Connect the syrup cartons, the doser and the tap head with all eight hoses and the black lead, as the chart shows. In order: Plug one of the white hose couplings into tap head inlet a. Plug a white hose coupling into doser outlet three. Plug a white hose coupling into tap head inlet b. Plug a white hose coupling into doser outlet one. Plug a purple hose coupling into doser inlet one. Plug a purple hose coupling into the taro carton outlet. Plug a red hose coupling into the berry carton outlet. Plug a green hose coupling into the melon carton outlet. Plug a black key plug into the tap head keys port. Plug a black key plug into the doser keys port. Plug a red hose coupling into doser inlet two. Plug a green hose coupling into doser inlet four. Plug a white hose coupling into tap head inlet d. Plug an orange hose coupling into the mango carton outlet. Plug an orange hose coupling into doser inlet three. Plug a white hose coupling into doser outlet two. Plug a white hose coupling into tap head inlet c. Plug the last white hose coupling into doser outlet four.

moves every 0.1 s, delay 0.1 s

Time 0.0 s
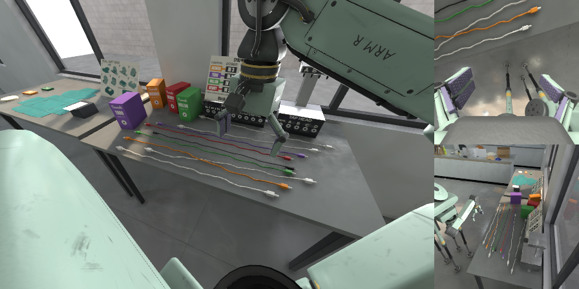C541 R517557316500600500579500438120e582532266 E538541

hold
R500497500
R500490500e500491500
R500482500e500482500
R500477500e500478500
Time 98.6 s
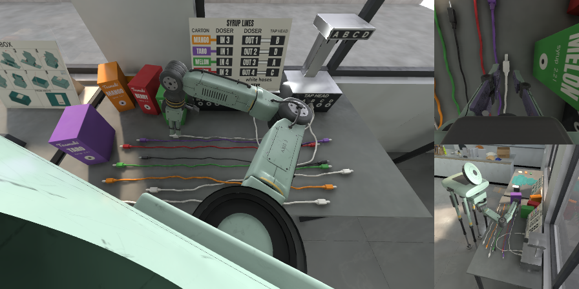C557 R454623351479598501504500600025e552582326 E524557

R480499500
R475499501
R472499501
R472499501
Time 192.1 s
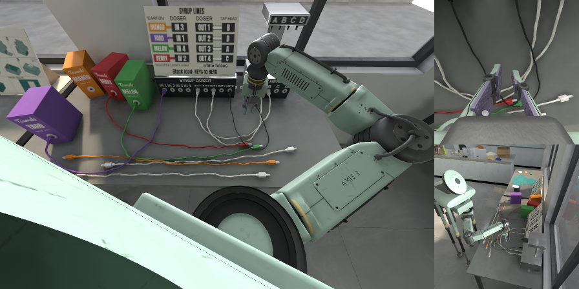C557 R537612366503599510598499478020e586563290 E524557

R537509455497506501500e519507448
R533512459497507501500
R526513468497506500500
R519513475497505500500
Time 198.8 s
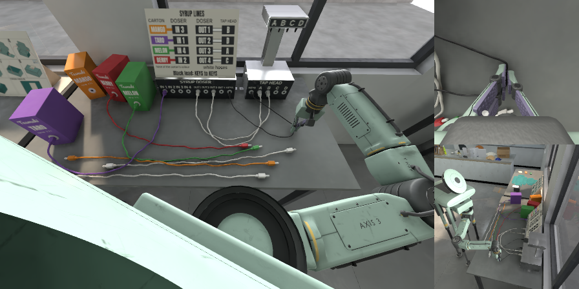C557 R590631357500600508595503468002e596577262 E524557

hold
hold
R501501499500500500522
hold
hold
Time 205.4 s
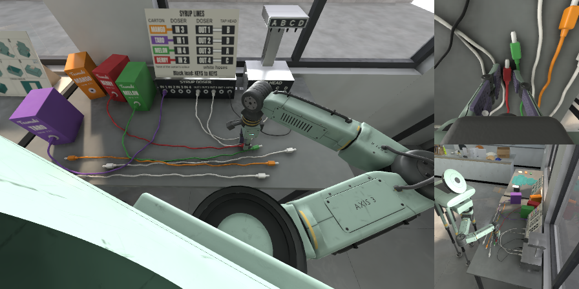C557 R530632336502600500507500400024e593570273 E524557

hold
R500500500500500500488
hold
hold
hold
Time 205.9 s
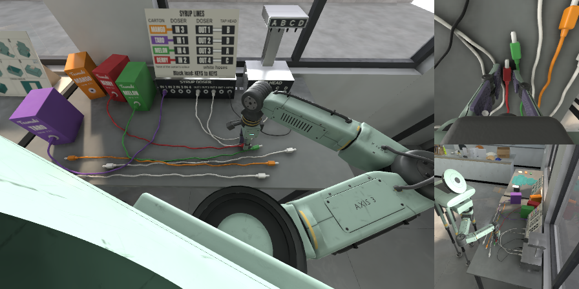C557 R530632336502600500507500400017e593570273 E524557

hold
R500501500500500500494
hold
hold
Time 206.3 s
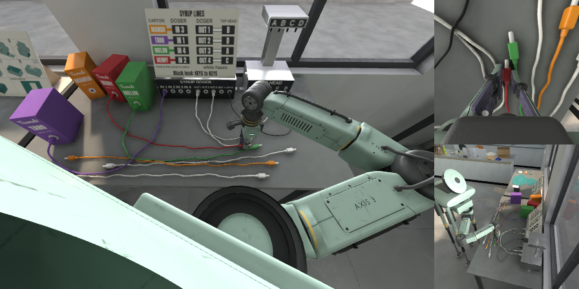C557 R530632336502600500507500400015e593570273 E524557

R499495500
R496490499
R488491497
R481494495e495491512
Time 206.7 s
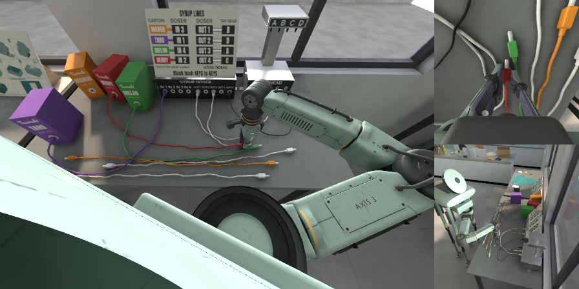C557 R529630336502600500507500400015e593569273 E524557

R476497493e494492515
R475499493
R479504495
R484509496
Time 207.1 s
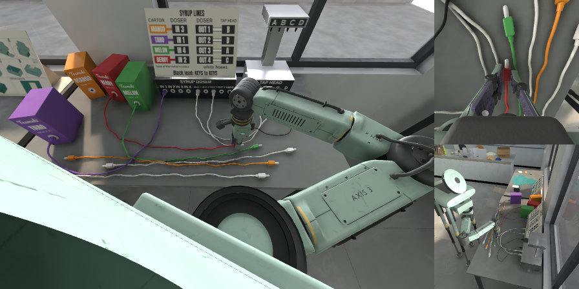C557 R519628333503600500507500400015e590566280 E524557

R492509497
R497507499
hold
R500501500
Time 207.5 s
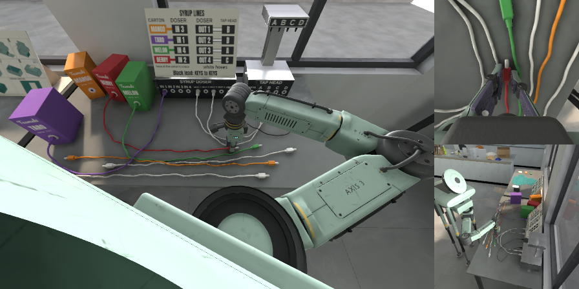C557 R515631332502600500507500400015e589567283 E524557

hold
hold
R500500500500500500510
R501500500500500500509
hold
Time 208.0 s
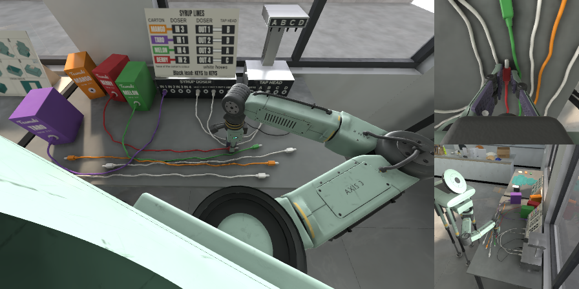C557 R515631332502600500507500400015e589568283 E524557

hold
R498501499500500497500
R495501499501500492500
R493501499501499488500
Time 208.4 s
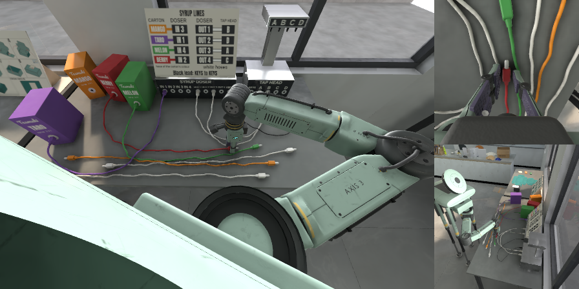C557 R515631332504600500507500400024e589567284 E524557

R492502499500499488500
R494503500500500491500
hold
hold
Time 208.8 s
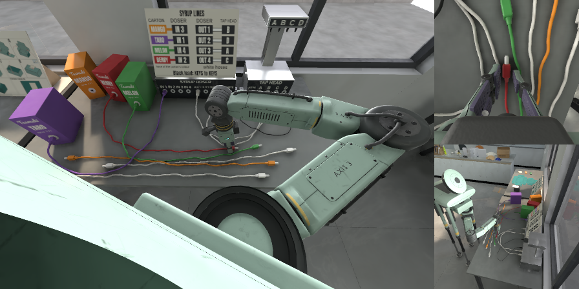C557 R512631332521598502507501400024e582561296 E524557

hold
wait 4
R497505500499500500500
R495505500
hold
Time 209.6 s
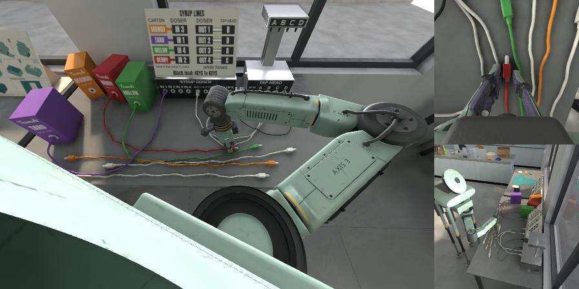C557 R512631332521598502506501400024e582561296 E524557

hold
R498505499498500500500
hold
hold
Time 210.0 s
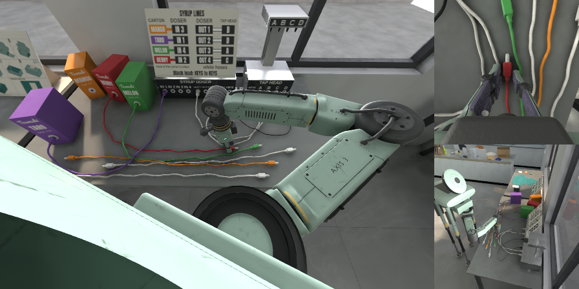C557 R511631332522598502506501400024e581560297 E524557

hold
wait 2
R500498500
R500490500
R501483500
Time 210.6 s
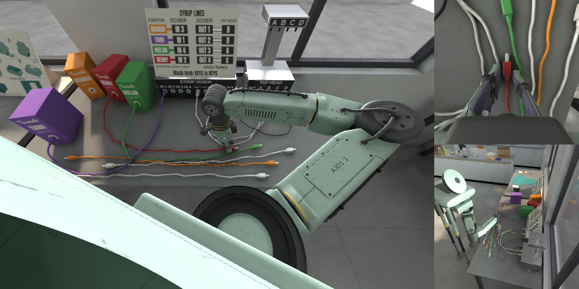C557 R511629332522598501506500400024e581560296 E524557

R501479500
R500484500e500489497
R500490500
hold
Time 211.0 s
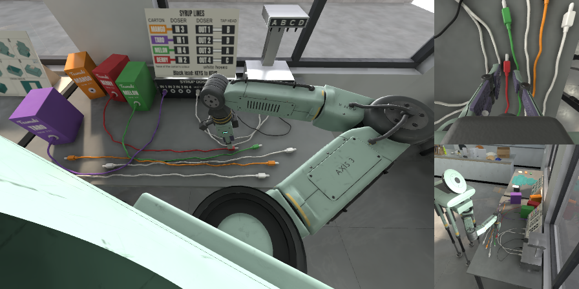C557 R512622332521598501506500400024e581556295 E524557

hold
hold
R500500500
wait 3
R507500500500500500476
R514500500
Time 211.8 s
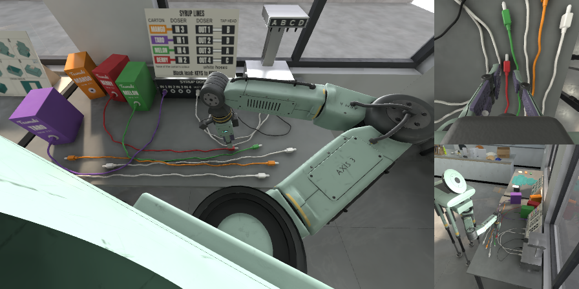C557 R512622332522598501506499400024e581556295 E524557

R522499500
R529500500
R531503500
R527506501
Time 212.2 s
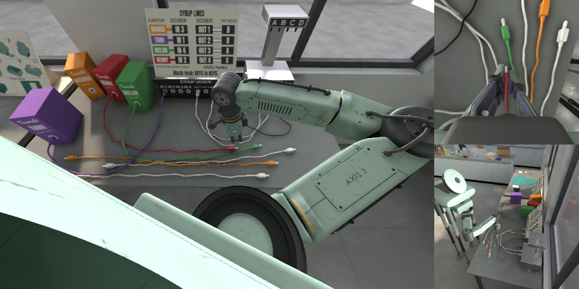C557 R521622332521598501506499400001e586557287 E524557

R519511501
R510514500e504505493
R503513500e501502499
R501512500
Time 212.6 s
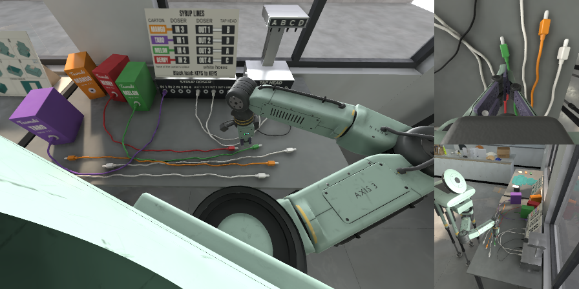C557 R530627332521598501506499400000e590560279 E524557

R500511500
R500509500
R499507500
R499506500
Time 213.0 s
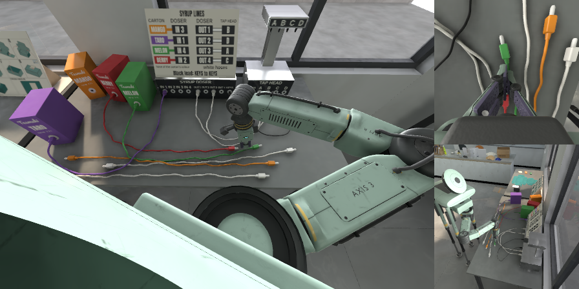C557 R530631332522598501506499400000e590562280 E524557

R500503500
hold
hold
R500500500500500500525
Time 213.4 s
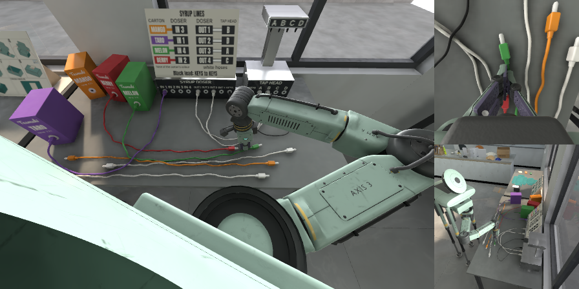C557 R530632332522598501506499400000e590563280 E524557

hold
hold
hold
hold
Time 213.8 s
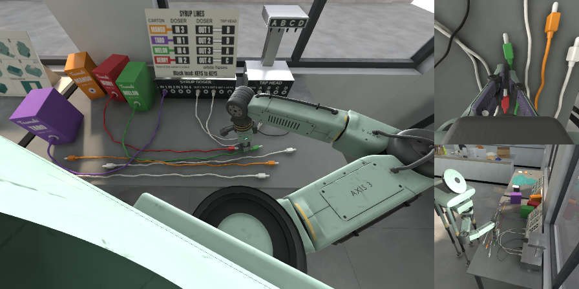C557 R530632333522598501506499400016e590563280 E524557

R500502499
hold
hold
R499502500
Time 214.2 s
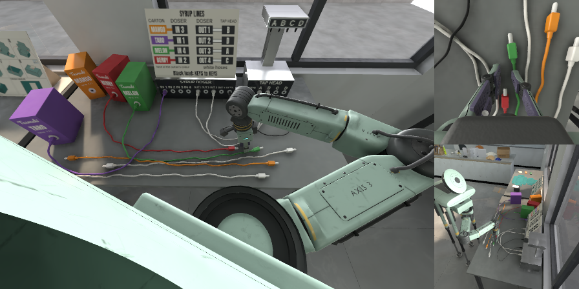C557 R530632332522598501506499400024e590563280 E524557

R495502501
R489502501
R482502501
R477502500
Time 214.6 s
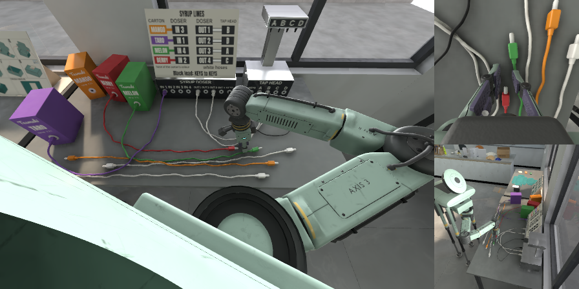C557 R528632333522598501506499400024e589563283 E524557

R474502499
R474502499
R478502499e490499518
R482502499e492498514
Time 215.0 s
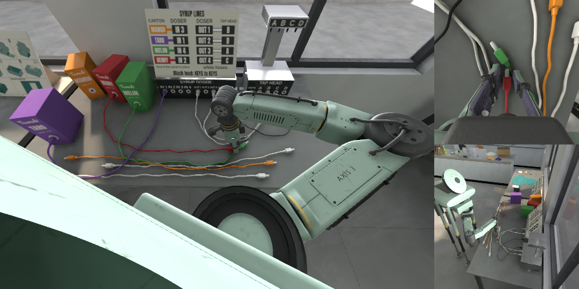C557 R516632333522598501507499400025e583563294 E524557

R487502499
R492502499
R496502499
hold
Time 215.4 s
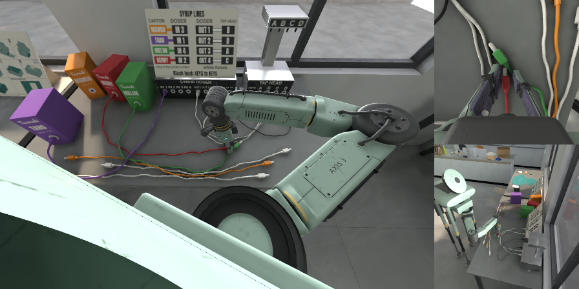C557 R512632332522597501506499400025e581562297 E524557

hold
hold
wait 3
R495502500500499501500
R491501500500497501500
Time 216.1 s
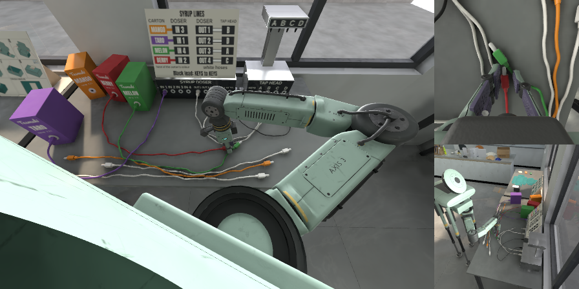C557 R512632332522598501507499400025e581562297 E524557

R488501500501496500500
R487502500501496500500
R488502501500497500500
R490501501500498501500
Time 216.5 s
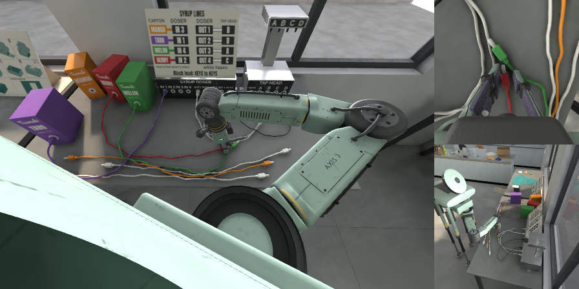C557 R507632332522598502512500401025e578563302 E524557

R495500500500498501500
R499500500500499500500
hold
hold
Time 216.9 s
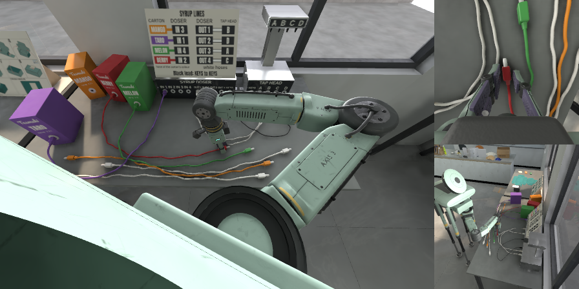C557 R505632332521598503515500401025e577563303 E524557

hold
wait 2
R497500499500496500500
R494500499500492500500
R494500498500491500500
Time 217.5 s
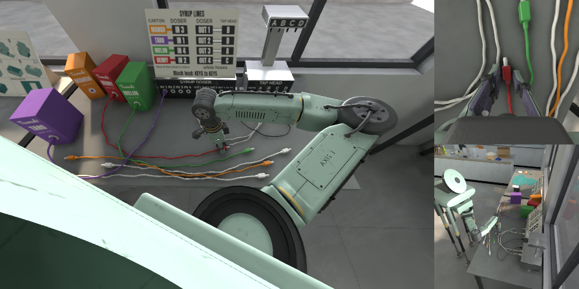C557 R504632332521598504519500402025e577563303 E524557

R495500498500492500500
R497500499500495500500
hold
hold
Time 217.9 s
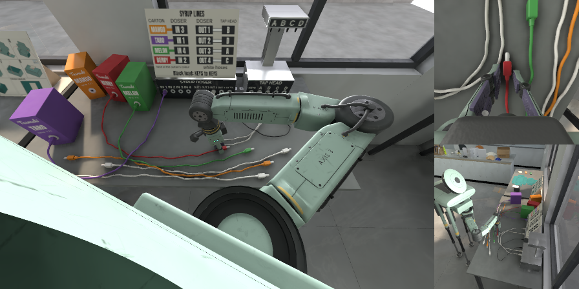C557 R502632332521598506528500404025e576563304 E524557

hold
hold
hold
hold
R500500500500500500484
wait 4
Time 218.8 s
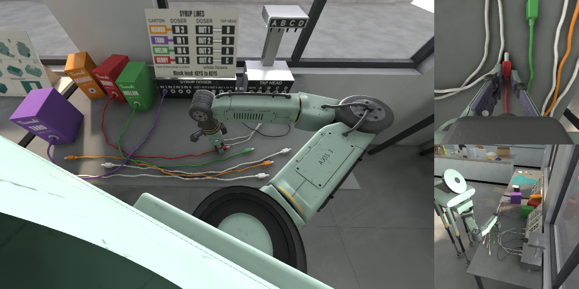C557 R502632332521598506528500404015e576563304 E524557

hold
hold
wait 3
R499495501
R497488503
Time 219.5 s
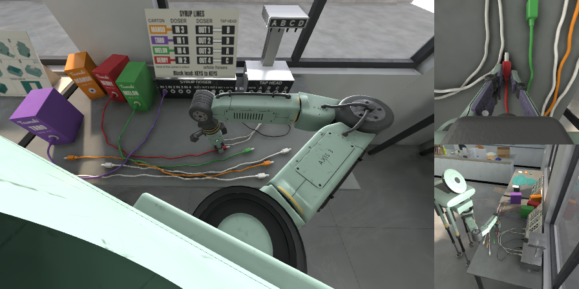C557 R502632332521598506528500404015e576563304 E524557

R491481509500499500500e492488507
R483476517500497500500e485485514
R474477527500491500500e475489523
R467480534500485500500e471493527
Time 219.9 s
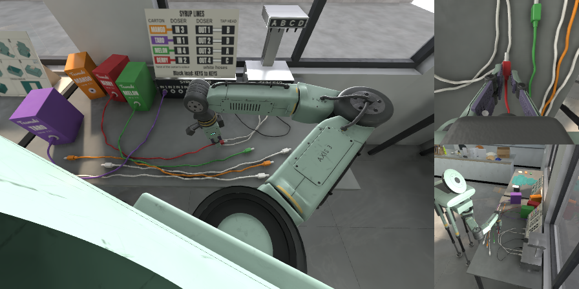C557 R498624336521598506530500405015e572559308 E524557

R463485538500479500500e468496528
R462489538500475500500e469499525
R463493539501473501500e469501522
R462495540501472501500e470503520
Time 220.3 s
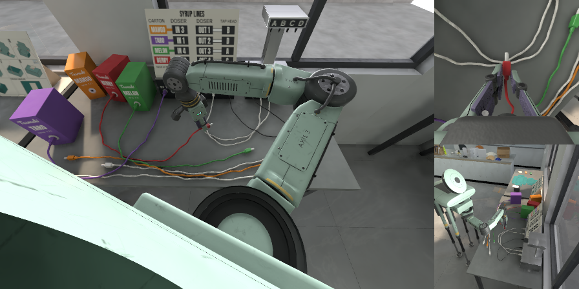C557 R481617354518598512561498421015e555557322 E524557

R462496540501472501500e469504519
R462497540501473501500e469505517
R462498541501473501500e468506516
R464500540501473501500e468506514
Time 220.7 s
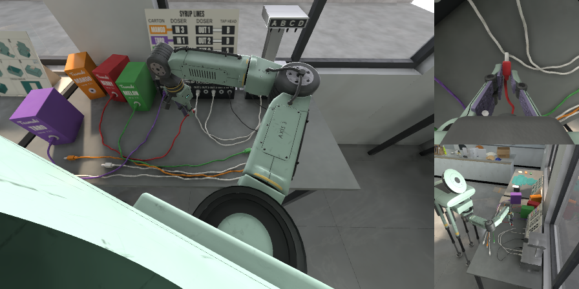C557 R466615370511598517585499448015e544558329 E524557

R464502541502473501500e469506512
R465503542502474500500e465508512
R468506540501480500500e465509510
R473509536501487501500e467510508
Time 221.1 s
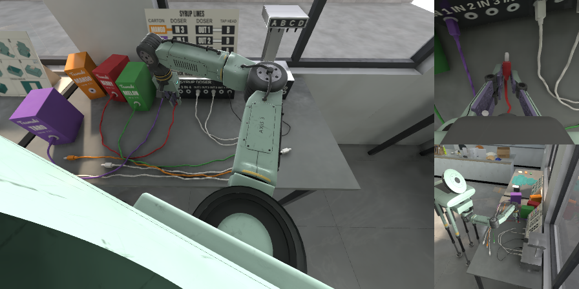C557 R450616387504598520599499485015e528561335 E524557

R480511529502493501500e474508505
R487512523
R493511515501500500500
R498509508
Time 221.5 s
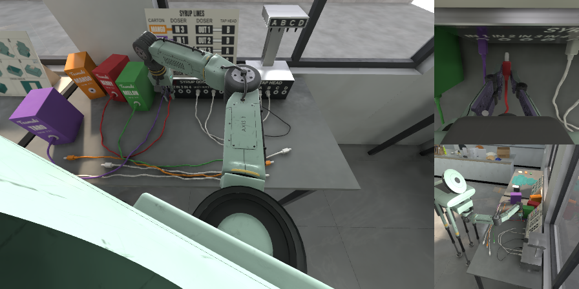C557 R440620401500598521600500498015e515565337 E524557

R500504504
R500501501
hold
hold
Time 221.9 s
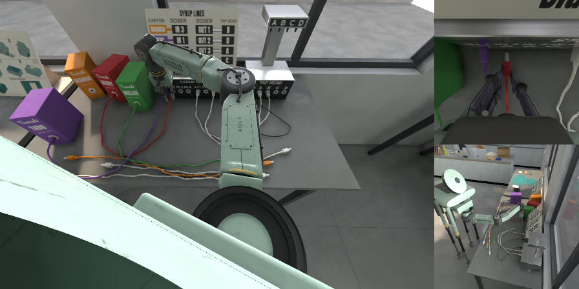C557 R440622403501598521600500498015e513566338 E524557

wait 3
R500500501
R501500503
R501499505
R500499505
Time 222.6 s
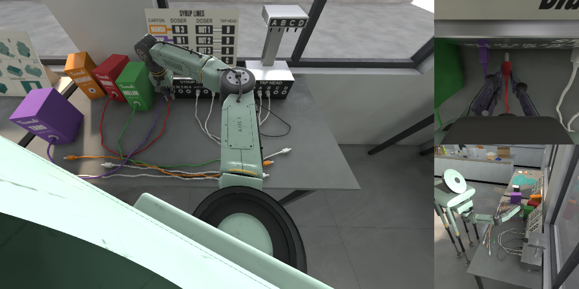C557 R440622404501598521600500498015e513566338 E524557

R500500505
R500500505
R501500505
R500500505
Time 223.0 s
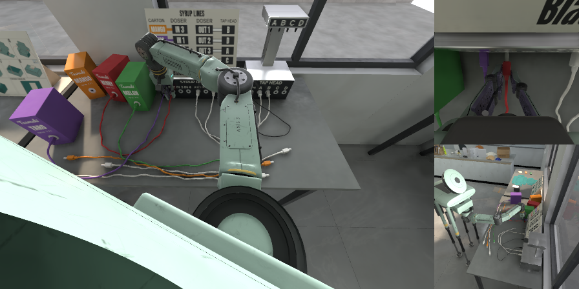C557 R440622406501598521600500497015e511567338 E524557

R500500505
R501501506
R501501507501500500500
R501501508
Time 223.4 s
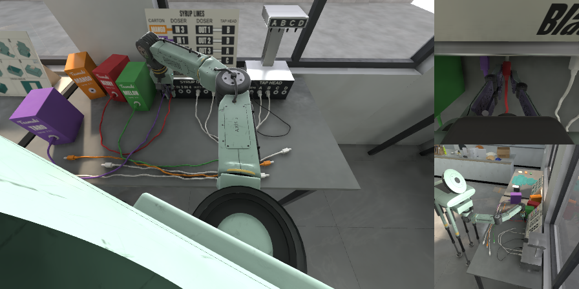C557 R440622407500598521600500498015e510567338 E524557

R502501506502500500500
R502501508
R503501509
R504501511
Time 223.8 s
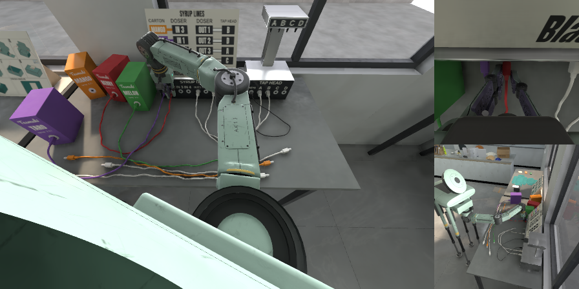C557 R440622409500598521600500498015e509567338 E524557

R504501511
hold
hold
R502501505501501500500
R501500502
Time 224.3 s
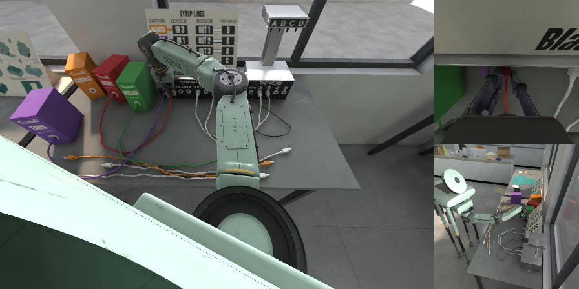C557 R440622410500598521600500499015e508567338 E524557

R500501500
R501500498
R501500498500501500500
hold
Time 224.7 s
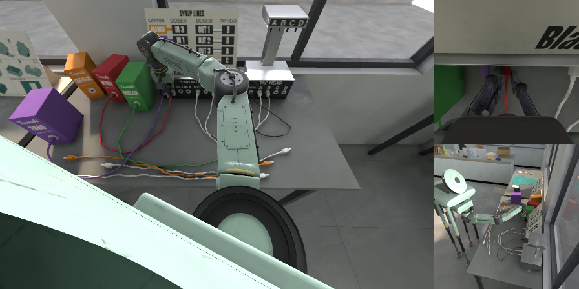C557 R440622409500598522600501499015e509567338 E524557

hold
R500500500500500500500
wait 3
R500500499500500500510
hold
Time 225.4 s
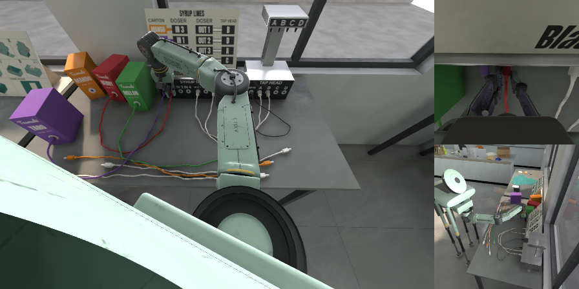C557 R440622410500598522600501498015e509567338 E524557

hold
hold
hold
hold
R501495497
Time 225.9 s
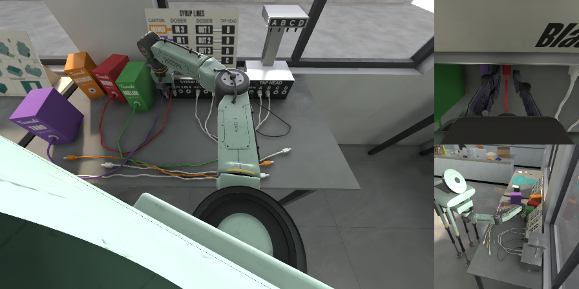C557 R440622409500598522600501498025e509568338 E524557

R501489492499501499500
R500484484
R499483476
R502487473500501500500
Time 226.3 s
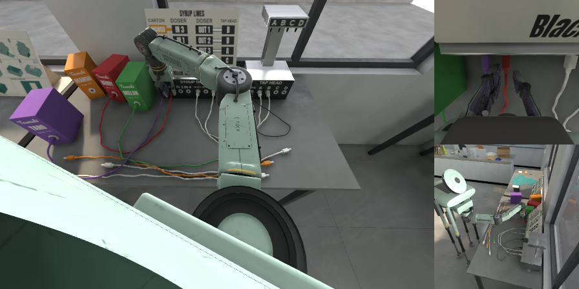C557 R440618405501598521600500497025e511565338 E524557

R506492471500503500500e520492497
R516497468499507500500e528492495
R528499464499511500500e536494493
R539500462499514500500e544495489
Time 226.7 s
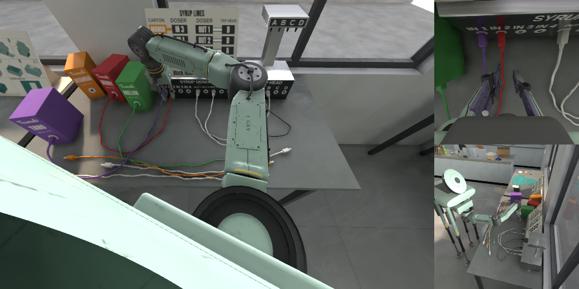C557 R445614390502598522599500490025e526561335 E524557

R545501461499516500500e548497485
R549501460499518500500e548497482
R549502462499518500500e546497479
R552503463498519500500e545498476
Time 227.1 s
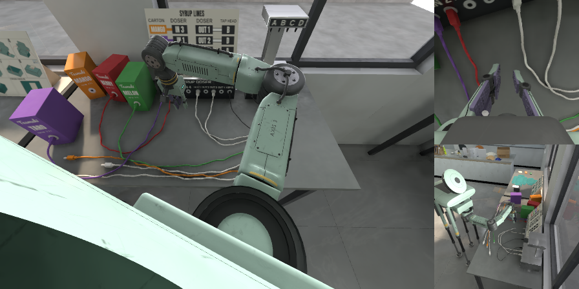C557 R462614376506597522595501469025e542560330 E524557

R553502464498519500500e544500473
R552502464499519499500e543500470
R551503465499518499500e540499467
R552504465498519500500e541500462
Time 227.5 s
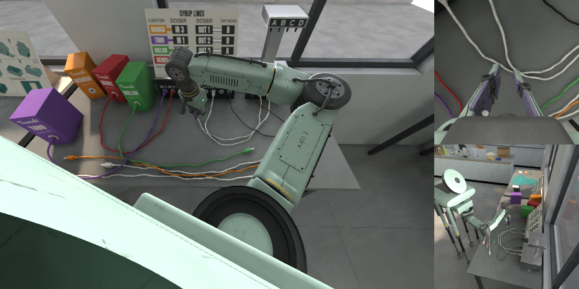C557 R487615357512597519581501441025e567560313 E524557

R551504465498519500500e537501460
R550505465499518499500e536502456
R550507464499519499500e534504452
R544507468499518500500e528505454
